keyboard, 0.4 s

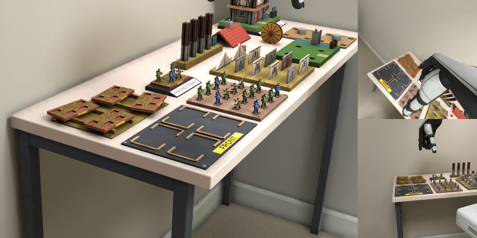R 153 227 1125, 0 100 0, -98 0 22, 118, tips 21 -15 175, 25 148 177, 6 99 166, -17 107 170, -38 126 154. Camera 501, 2 40 92, 100 -5 0

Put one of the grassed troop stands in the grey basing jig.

> x21 index -1 0 -1 middle 1 -14 -32 ring 1 -20 -52 little 3 -38 -59
